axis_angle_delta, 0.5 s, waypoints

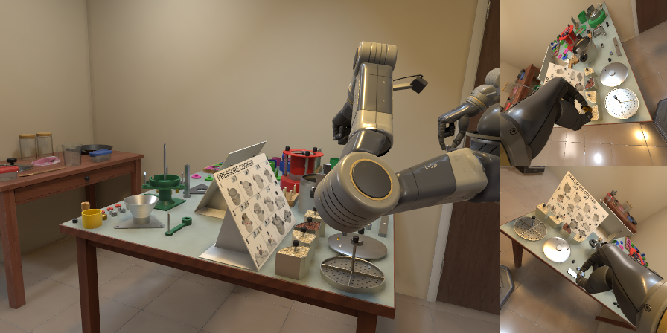R 368 -229 357, 0 0 -100, 79 62 0, 1, tips 15 36 124, 15 60 126, 7 45 63, -10 43 56, -22 42 51. L 369 232 355, 0 0 -100, -79 62 -1, 5, tips 16 -32 124, 16 -59 125, 6 -45 62, -10 -43 56, -22 -42 51. Base. Camera -125 895 493, 79 -58 -21, -58 -81 4

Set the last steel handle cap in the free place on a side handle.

right position: 0.0 -0.1 0.0; rotation: 0.99 0.15 0.02 0.1; gripper: 0.0; thumb: 0.1 1.2 -0.4; index: 0.2 -1.4 -0.5; middle: 0.0 -0.1 0.0; ring: 0.0 0.0 0.0; little: 0.1 -0.1 0.0
left position: 0.0 -0.1 0.0; rotation: 0.98 0.22 -0.04 0.1; gripper: 0.0; thumb: 0.1 -1.2 -0.4; index: 0.2 1.1 -0.4; middle: 0.0 0.0 0.0; ring: 0.0 0.0 0.0; little: 0.0 0.0 0.0
base: 5.8 -14.0 8.0
